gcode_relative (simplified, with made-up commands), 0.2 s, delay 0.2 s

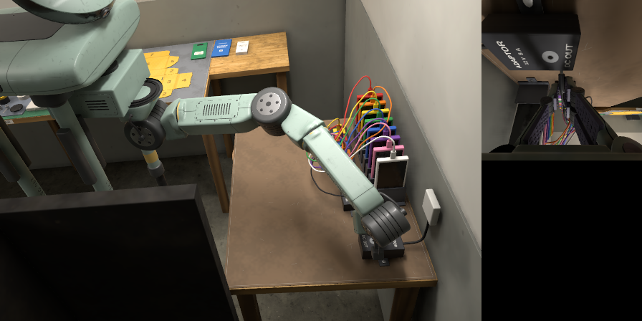R 798 -131 826, -9 67 -74, -99 -13 0, 9. Base. Camera 720 -830 1665, -22 72 -66, 97 17 -15

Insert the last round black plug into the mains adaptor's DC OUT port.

G91 G1 X0.4 Y-4.7 Z1.9 A-5.7 B-0.8 C-0.1 S0.0
